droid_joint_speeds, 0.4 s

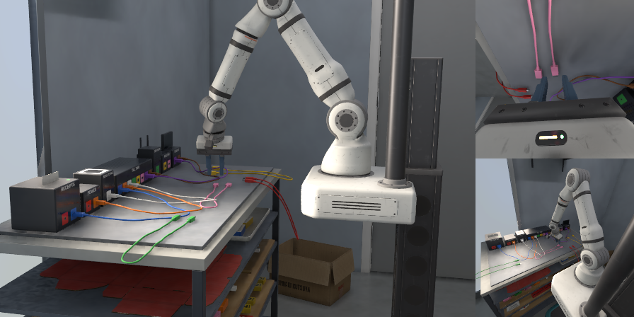R joints 0 27 128 -45 29 121, 482 -79 64, 6 -34 -94, 99 17 0, 29. Torso joints 546. Base. Camera -19 1758 434, 22 -96 -17, -97 -23 0

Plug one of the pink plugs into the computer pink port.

[0.02, 0.16, 0.00, -0.26, -0.13, 0.23, 0.74, 0.000, 0.000, 0.000, 0.000]
